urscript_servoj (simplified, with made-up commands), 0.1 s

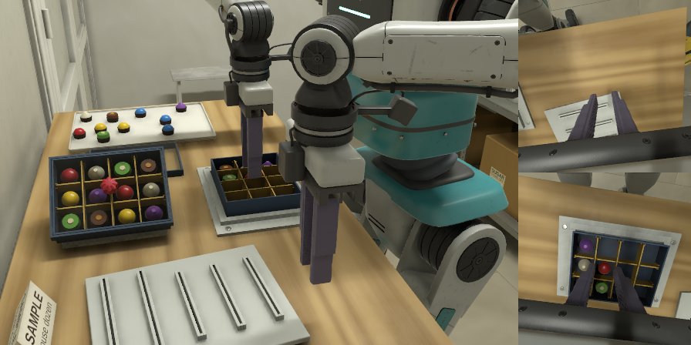R joints 102 16 -106 116 96 -74 106, 330 -18 48, 0 0 -100, 15 99 0, 37. L joints 113 72 -113 118 -85 86 -145, 385 339 87, 0 0 -100, 16 99 0, 28. Torso joints 365. Base. Camera 647 807 475, -33 -83 -45, -93 37 0
right: servoj([1.7878, 0.2763, -1.8478, 2.0188, 1.6727, -1.2859, 1.8520])
right: rq_move(181)
left: servoj([1.9741, 1.2650, -1.9770, 2.0580, -1.4785, 1.4983, -2.5321])
left: rq_move(199)
set_torso([0.365])
set_base([0.000, 0.000, 0.0000])

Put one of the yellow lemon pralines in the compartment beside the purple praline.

right: servoj([1.7914, 0.2820, -1.8449, 2.0212, 1.6769, -1.2889, 1.8481])
set_base([0.000, 0.000, -0.0002])
